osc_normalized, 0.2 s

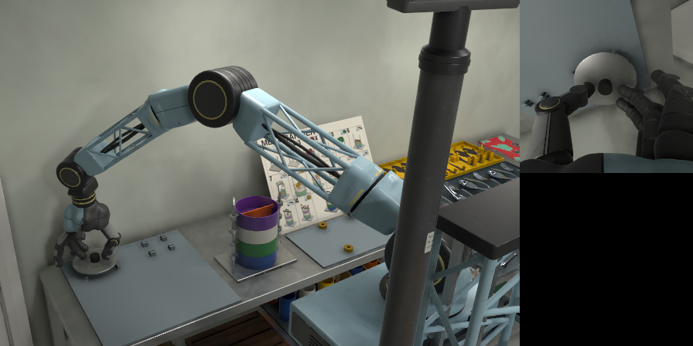R 830 400 55, 12 -7 -99, 52 86 0, 40, tips 0 -33 176, 30 84 178, 0 30 178, -30 30 178. Base. Camera -506 774 972, 74 -51 -45, -56 -83 2

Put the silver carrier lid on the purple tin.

[0.000, 0.000, 0.000, 0.000, 0.000, 0.000, 0.71, 0.000, 0.068, -0.002, 0.000, 0.000, 0.000, 0.000, -0.051, 0.007, 0.000, 0.000, 0.000, 0.000, 0.000, 0.000]
